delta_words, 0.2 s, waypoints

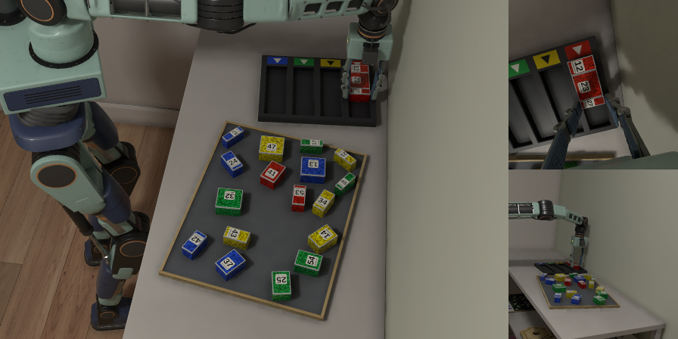R 274 1244 1217, 0 100 0, 100 0 -5, 54. Base. Camera 1288, 1 79 62, 100 -2 0

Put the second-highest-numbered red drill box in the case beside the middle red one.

R up 8 tipaway 0 B500500500
